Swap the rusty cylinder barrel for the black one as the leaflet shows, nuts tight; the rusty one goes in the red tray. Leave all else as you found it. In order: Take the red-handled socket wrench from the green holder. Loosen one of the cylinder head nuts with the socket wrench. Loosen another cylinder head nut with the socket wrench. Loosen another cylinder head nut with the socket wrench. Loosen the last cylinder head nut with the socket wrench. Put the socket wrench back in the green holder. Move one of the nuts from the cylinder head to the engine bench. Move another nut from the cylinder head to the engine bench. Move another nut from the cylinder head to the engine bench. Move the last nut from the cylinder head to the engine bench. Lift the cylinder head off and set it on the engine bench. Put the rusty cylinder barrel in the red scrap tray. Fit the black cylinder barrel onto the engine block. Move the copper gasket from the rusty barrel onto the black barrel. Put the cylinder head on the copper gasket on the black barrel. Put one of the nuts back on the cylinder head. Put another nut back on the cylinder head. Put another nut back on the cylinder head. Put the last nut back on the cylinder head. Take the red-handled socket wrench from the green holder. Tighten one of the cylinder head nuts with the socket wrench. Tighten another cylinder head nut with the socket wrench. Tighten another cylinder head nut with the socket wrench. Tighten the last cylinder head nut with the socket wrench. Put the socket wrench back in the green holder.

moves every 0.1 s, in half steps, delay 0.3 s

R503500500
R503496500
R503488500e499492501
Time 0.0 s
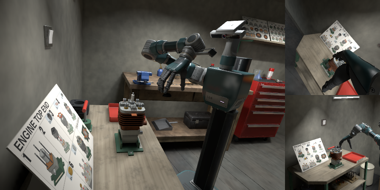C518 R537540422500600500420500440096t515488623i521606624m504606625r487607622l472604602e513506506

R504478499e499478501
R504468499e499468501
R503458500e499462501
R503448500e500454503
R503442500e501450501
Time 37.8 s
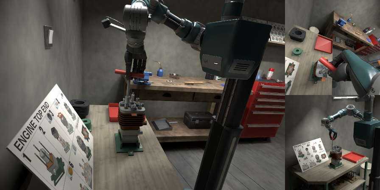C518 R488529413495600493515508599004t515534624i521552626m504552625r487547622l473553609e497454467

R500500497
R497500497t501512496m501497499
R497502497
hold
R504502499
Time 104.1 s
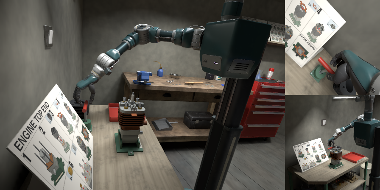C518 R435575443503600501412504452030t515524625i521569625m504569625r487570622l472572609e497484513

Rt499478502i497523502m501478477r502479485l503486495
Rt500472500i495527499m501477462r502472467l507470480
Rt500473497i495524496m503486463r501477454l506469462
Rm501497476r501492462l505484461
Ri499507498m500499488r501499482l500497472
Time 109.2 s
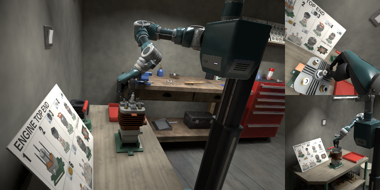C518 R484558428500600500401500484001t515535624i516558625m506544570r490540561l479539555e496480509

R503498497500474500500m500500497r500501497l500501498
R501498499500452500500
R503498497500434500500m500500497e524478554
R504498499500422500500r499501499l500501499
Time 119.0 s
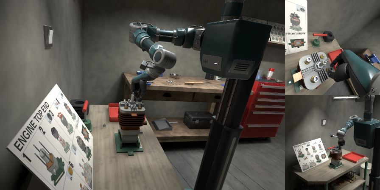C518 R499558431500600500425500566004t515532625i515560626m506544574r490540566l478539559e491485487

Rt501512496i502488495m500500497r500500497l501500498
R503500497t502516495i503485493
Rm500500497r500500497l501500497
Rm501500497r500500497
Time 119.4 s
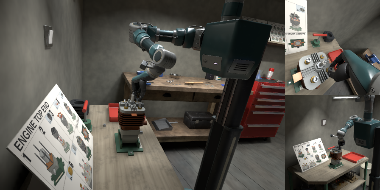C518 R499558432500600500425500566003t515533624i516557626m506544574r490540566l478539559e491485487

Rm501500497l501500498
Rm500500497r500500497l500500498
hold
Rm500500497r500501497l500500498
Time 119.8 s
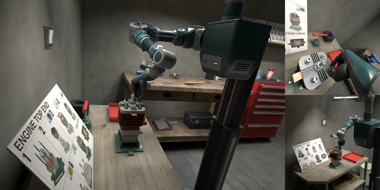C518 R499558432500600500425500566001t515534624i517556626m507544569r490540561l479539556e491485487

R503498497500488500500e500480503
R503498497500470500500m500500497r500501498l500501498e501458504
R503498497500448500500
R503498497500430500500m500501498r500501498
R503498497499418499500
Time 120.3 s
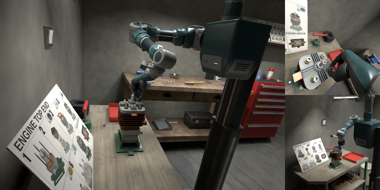C518 R499558431500600500421500562001t515534624i517556626m507544566r490541558l479540553e491481487

R503498497499414499500t503514495m500501499r499501499l500501499e517476575
R504498499500422500500
R504500499500436500500
R504498499500456500500t503514496r500501499
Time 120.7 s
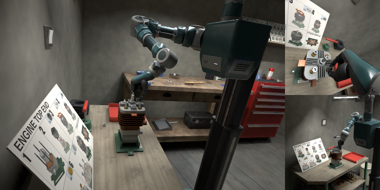C518 R498558431500600500403500523002t514534624i517557626m506545563r490541557l478541552e492476493

R504496499
R504492499
R503488497
R503484497
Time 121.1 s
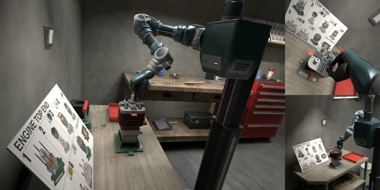C518 R498558431500600500403500477002t515535624i517557626m506545563r490542556l478541551e495472506

R503486497500500500500
R501490499
hold
Rt504514495
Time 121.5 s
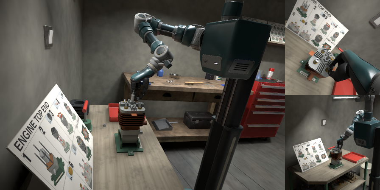C518 R499555431500600500403500475002t515534624i517557626m506545563r490543556l478541551e496470507

hold
hold
R504498504500512500500
R507498510500530500500
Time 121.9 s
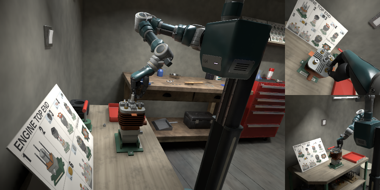C518 R499554431500600500403500475002t516534624i517557626m506545563r490543556l478541551e496470507

R510500519501554501500
R511500526501574501500
R511500529501586501500e484522454
R512500533501590501500e488520456
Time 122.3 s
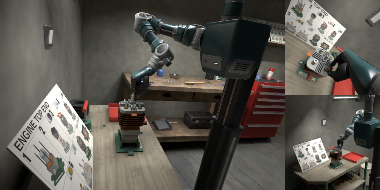C518 R499554433500600500401500489002t517534624i517557626m506545563r490543556l478541551e495472504

R512500533503592500500e491490456
R513500534501592499500e497474462
R512504533501592501500e499472467
R512512533501592501500e499492487
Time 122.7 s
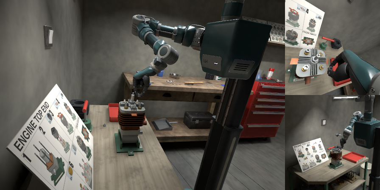C518 R501554438500600500408500540002t517534624i517557626m506545563r490543556l478541551e493475497

R511524534501594501500e498520507
R512534536500592500500e499540525
R513550534501592499500e501554533
R512564533500592500500e503554538
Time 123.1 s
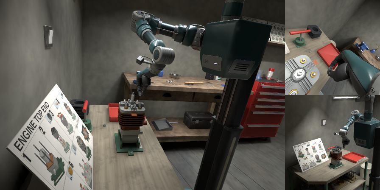C518 R503556446500600500460500591002t517534624i517557626m506545563r490543556l478541551e492473491

R513578531500590500500t501514496e509566544
R513586531500590500500e516574557
R515594533500590500500e523578561
R513594534501590501500e527566560
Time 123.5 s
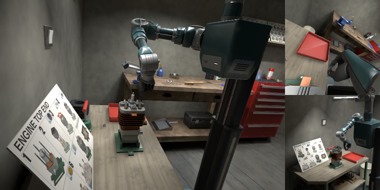C518 R505568454500600500525500597002t517534624i517557626m506545563r490543556l478541551e493484499

R513594534501590501500e531556561
R513588531499588501500
R509576527499574501500
R508562520499556501500
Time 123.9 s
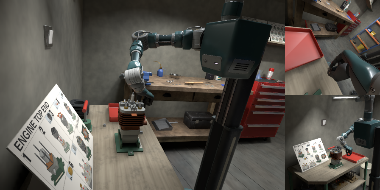C518 R507588461500600501579499562002t516534624i517557626m506545563r490543556l478541551e498499511

R505546511499534501500
R504536504500518500500
R503528500
R503524497
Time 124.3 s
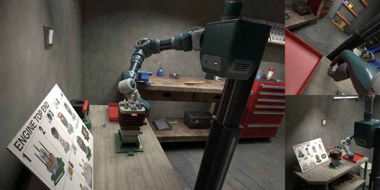C518 R509603467500600500599500517002t516534624i517557626m506545563r490543556l478541551e504506519

R503514500
hold
hold
hold
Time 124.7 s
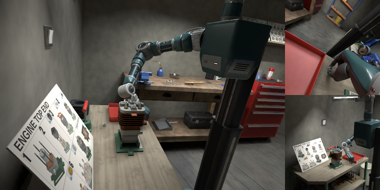C518 R509609467501600500599499512002t516534624i517557626m506545563r490543556l478541551e504510518

hold
hold
hold
R500500497
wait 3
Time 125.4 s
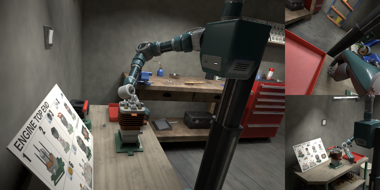C518 R509609467500600500599500512002t516534624i517557626m506545563r490543556l478541551e504509518

Rt501507498i500492498
Rt500501500i500499500
Rt500499500i500501500
Rt500498500i501501499
Rt500498499i500502499
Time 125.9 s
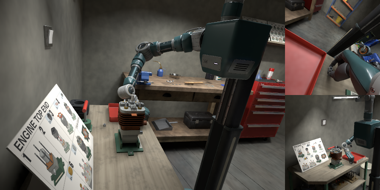C518 R509609467500600500599500512003t516534624i517558626m506545563r490543556l478541551e504510518

Rt500497500i500502500
Rt500495500i499507500m500498503r500500503l500500502
Rt499497500i498506500m500499504r500499503l500499503
Rm500499507r500498507l501497504
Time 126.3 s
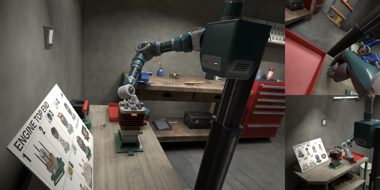C518 R509609467500600500599500512007t516531624i517560626m506545563r490543556l478541551e504510518

Ri499501500r500499504l501498505
Rm500500503l500500503
Rm500500502r500500502l500500503
Rm500500502r500500502
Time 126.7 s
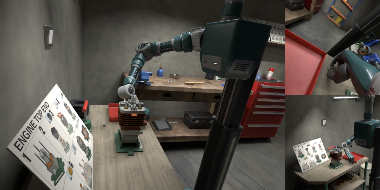C518 R509609467500600500599500512012t515528624i515566626m506544569r490541561l478539555e504510518

Rm500500502r500500502l501500502
Rm500500502r500500502
R501492499t500499500i500501500m500500502
R501480499l500500501
R503466494r500499501
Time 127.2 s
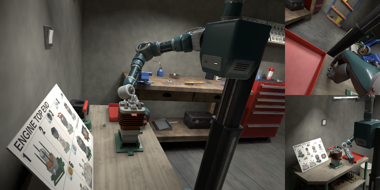C518 R509609467500600500599500512012t515528624i515566626m507544572r490541564l478539559e504510518

R506460489
R506450477500498500500
R508438465
R508424453500496500500
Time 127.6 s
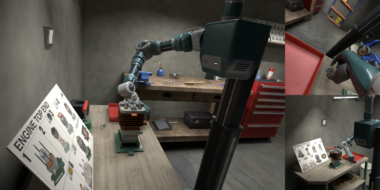C518 R509604466500600500599500512013t515527624i515567626m507543574r490540566l478539560e504508519

R510416446500494500500e481462480
R510410444500494500500e479460476
R510408444500494500500e481462474
R511410445500494500500e481460471
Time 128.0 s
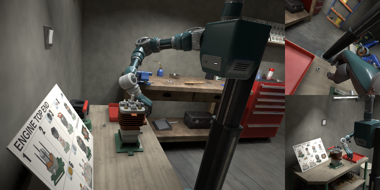C518 R510588458500600500599500515013t515527624i515567626m507543574r490540566l478539560e501500517

R511410445e482462470
R510410444501496499500e482462467
R510408444500494500500
R510410441500494500500
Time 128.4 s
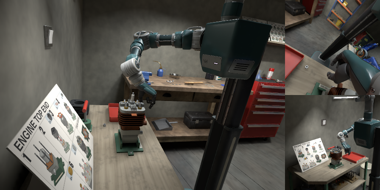C518 R512572448500600500598500519013t515527624i515567626m507543574r490540566l478539560e498494513

R510412441500494500500
R497426433500494500500
R480450425500492500500
R463488424501492499500
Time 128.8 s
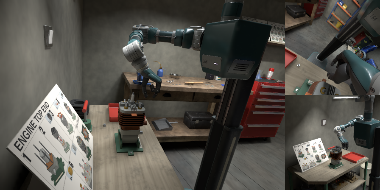C518 R514551434500600500597500523013t515527624i515567626m507543574r490540566l478539560e494484502

R453530437500494500500
R456550457500496500500
R468546478499496501500
R483526488
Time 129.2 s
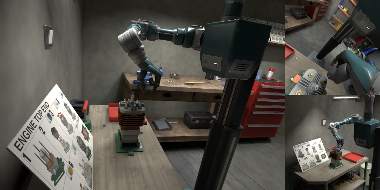C518 R508545421501600500596499528013t515527624i515567626m507543574r490540566l478539560e491481490

R496512496
hold
hold
hold
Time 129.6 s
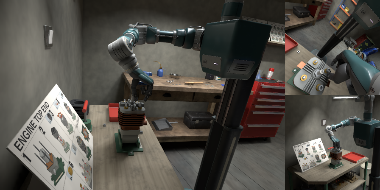C518 R502553417501600500595500530013t515527624i515567626m507543574r490540566l478539560e491487482

R504508499501500501500
R506516497
R506520497
R503518497
R503512497
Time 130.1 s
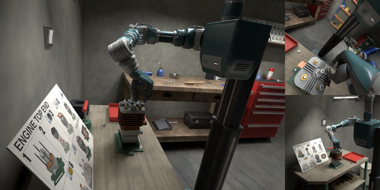C518 R502555417500600500595500530013t515527624i515567626m507543574r490540566l478539560e491487482

hold
hold
hold
Rt500504500i500494500
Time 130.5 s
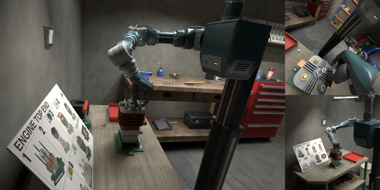C518 R503558416500600500595500530013t515527624i515567626m507543574r490540566l478539560e491489482

hold
Rt500504500i500494500
R503500500t500504500i501494500
Ri501494500
Rt500503500i501494500
Rt500501500i500497499
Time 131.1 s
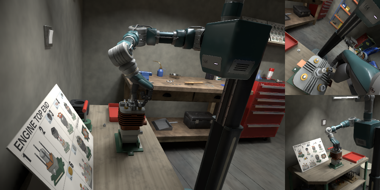C518 R503558416500600500595500530006t515531624i516561626m507543574r490540566l478539560e491489482

Rt501506498i501492497m500500499r500500499l501500499
Rt501511496i502487495m500500497r500500497l501500497
Rt501514495i502485494
Rt501513496m500500497r500500497l501500497
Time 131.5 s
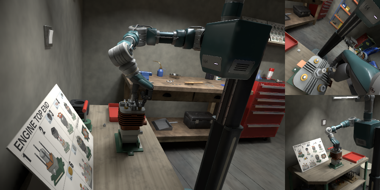C518 R503558416500600500595500530003t515532624i516558627m507544574r490540566l478539560e491489482

Rt501513496i503485494m500500497r500500497l501500497
Rm500500497
Rm500500497r500500497l500500498
Rm500500497r500501497l500500498
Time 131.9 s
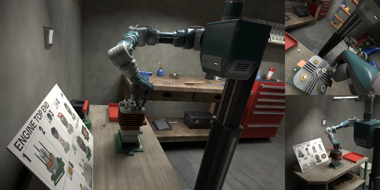C518 R503558416500600500595500530001t515534624i516557626m507544571r490540563l479539557e491489482

R501498499500488500500
R501498499500470500500m500500497r500501498l500501498
R501498499500448500500
R501498499500428500500
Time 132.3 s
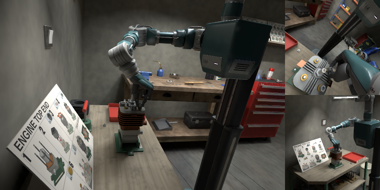C518 R503558416500600500595500530001t515534624i517556626m507544566r490540559l479540554e491489481

R501498499500418500500t502513496m500501498r499501499l500501499e502482448
R501498499501416501500
R501498499501422501500
R501500499501434499500r500502499l500501499
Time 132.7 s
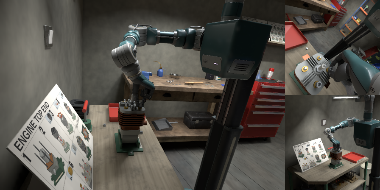C518 R503558417500600500580500560001t515534624i517557626m507544564r490541557l479540552e491488475

R501498499501456499500
R501496499500480500500
R501492499
R501488499
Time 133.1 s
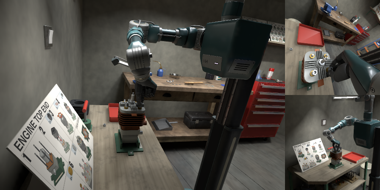C518 R503558417501600500533499594001t515534624i517557626m507545563r490542556l478542551e492484466

R503486497e502472496
R504486499e503464492
R504488499e503474492
Rt503513496e502490496
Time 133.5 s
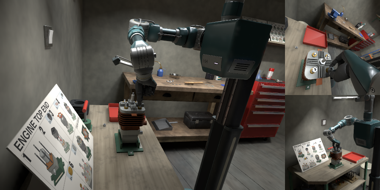C518 R502556417500600500529500596002t515534624i517557626m507545563r490543556l478542551e492482466

hold
hold
hold
hold
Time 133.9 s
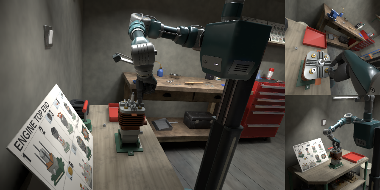C518 R502554416500600500528500596002t515534624i517556626m507545563r490543556l478542551e492478465

hold
R504500499
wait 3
R509500495501490501500
R516500488501476501500
R530500477500452500500
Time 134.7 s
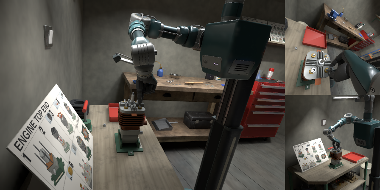C518 R503554416500600500529500596002t515534624i517556626m507545563r490543556l478542551e492478465

R540500467500434500500
R548502460500420500500e514504445
R548510457500414500500e509540458
R543526453500412500500
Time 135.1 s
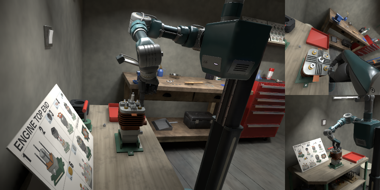C518 R506554413500600500505500600002t515534624i517556626m507545563r490543556l478542551e494477459

R534542451500412500500t503514496i501486495
R522560445500416500500
R514576445500422500500
R502588448499432499500e507638516
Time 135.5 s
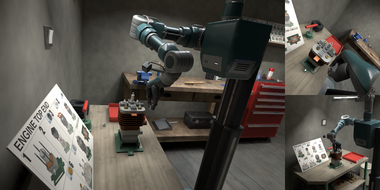C518 R515557406500600500453500588002t515534624i517556626m507545563r490543556l478542551e496482451

R494592453499440499500e510704557
R488598462500448500500e522670551
R488594459499446501500e526602527
R492592455499446501500e528580523
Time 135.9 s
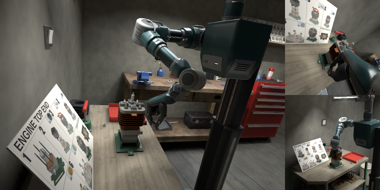C518 R518574393501600501411500545001t517534624i516557626m507545562r490543556l478542551e500505448

R492590457499450501500e528574526
R491576467497460500500e525560523
R492560477497470500500e522548520
R496546487497482500500t501513496e522542517
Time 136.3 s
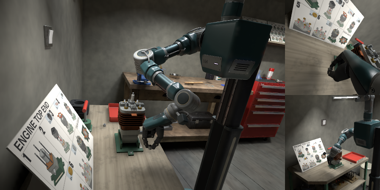C518 R515591385500600501401500512001t517534624i516557626m507545562r490543556l478542551e504520452

R499536496e522540517
R499530499499498501500e521534513
R500524500e517526509
R501514501500500500500e510514504
